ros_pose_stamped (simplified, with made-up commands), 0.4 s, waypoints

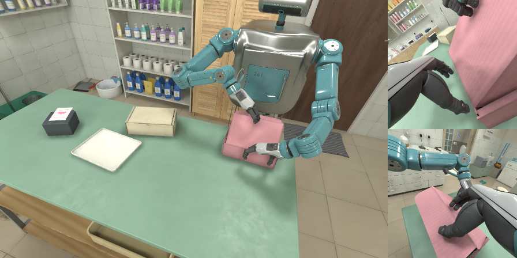R 402 -27 953, -26 43 -87, 82 57 4, 55, tips 16 11 124, 21 81 125, 4 82 125. L 545 34 836, -20 -15 -97, -2 99 -14, 84, tips 15 3 124, 21 -96 125, 4 -96 125. Base. Camera 1192 -54 1465, -74 -23 -63, -32 95 3
right_pose: {position: {x: 0.4022, y: -0.0268, z: 0.9534}, orientation: {x: -0.444, y: -0.858, z: -0.138, w: 0.220}}
right_gripper: {position: 0.0554}
right_thumb: {thumb_x: 0.0156, thumb_y: 0.0112, thumb_z: 0.1244}
right_index: {index_x: 0.0208, index_y: 0.0813, index_z: 0.1252}
right_middle: {middle_x: 0.0041, middle_y: 0.0820, middle_z: 0.1252}
left_pose: {position: {x: 0.5446, y: 0.0339, z: 0.8365}, orientation: {x: 0.004, y: -0.992, z: 0.073, w: 0.103}}
left_gripper: {position: 0.0836}
left_thumb: {thumb_x: 0.0148, thumb_y: 0.0025, thumb_z: 0.1244}
left_index: {index_x: 0.0206, index_y: -0.0961, index_z: 0.1253}
left_middle: {middle_x: 0.0041, middle_y: -0.0962, middle_z: 0.1249}
base: {forward: 0.0000, left: 0.0000, turn_left: 0.000}

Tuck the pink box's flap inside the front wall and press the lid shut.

right_pose: {position: {x: 0.4023, y: -0.0273, z: 0.9476}, orientation: {x: -0.428, y: -0.862, z: -0.191, w: 0.193}}
right_gripper: {position: 0.0531}
right_thumb: {thumb_x: 0.0148, thumb_y: 0.0131, thumb_z: 0.1244}
right_index: {index_x: 0.0208, index_y: 0.0815, index_z: 0.1252}
right_middle: {middle_x: 0.0041, middle_y: 0.0809, middle_z: 0.1252}
left_pose: {position: {x: 0.5411, y: 0.0344, z: 0.8285}, orientation: {x: 0.004, y: -0.992, z: 0.073, w: 0.102}}
left_gripper: {position: 0.0840}
left_thumb: {thumb_x: 0.0149, thumb_y: 0.0021, thumb_z: 0.1244}
left_index: {index_x: 0.0206, index_y: -0.0960, index_z: 0.1253}
left_middle: {middle_x: 0.0041, middle_y: -0.0963, middle_z: 0.1249}
